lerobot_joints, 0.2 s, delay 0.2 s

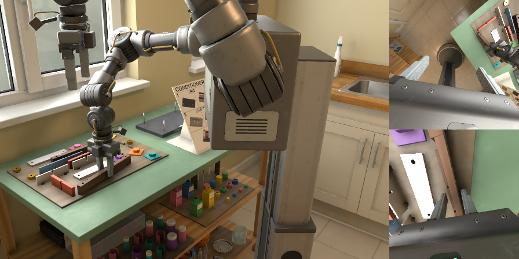R joints 84 29 -123 99 -55 -10 98, 475 -244 34, 0 0 -100, -87 49 0, 33. L joints 150 -3 -135 104 -29 48 -160, 456 35 451, 0 0 -100, 0 -100 0, 110. Torso joints 871. Base. Camera 195 936 693, -3 -92 -38, -100 2 2
{"right_j1.pos": 84.4, "right_j2.pos": 29.1, "right_j3.pos": -123.3, "right_j4.pos": 98.9, "right_j5.pos": -55.0, "right_j6.pos": -10.1, "right_j7.pos": 97.7, "right_grip.pos": 30, "left_j1.pos": 150.2, "left_j2.pos": -3.0, "left_j3.pos": -134.6, "left_j4.pos": 104.0, "left_j5.pos": -29.1, "left_j6.pos": 48.5, "left_j7.pos": -160.4, "left_grip.pos": 100, "t1.pos": 871.3, "forward.pos": 0.0, "left.pos": 0.0, "turn_left.pos": 0.0}

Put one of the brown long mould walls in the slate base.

{"right_j1.pos": 84.3, "right_j2.pos": 29.3, "right_j3.pos": -123.4, "right_j4.pos": 99.3, "right_j5.pos": -54.7, "right_j6.pos": -10.9, "right_j7.pos": 97.2, "right_grip.pos": 0, "left_j1.pos": 150.2, "left_j2.pos": -3.0, "left_j3.pos": -134.6, "left_j4.pos": 104.0, "left_j5.pos": -29.1, "left_j6.pos": 48.5, "left_j7.pos": -160.4, "left_grip.pos": 100, "t1.pos": 871.2, "forward.pos": 0.0, "left.pos": 0.0, "turn_left.pos": 0.0}
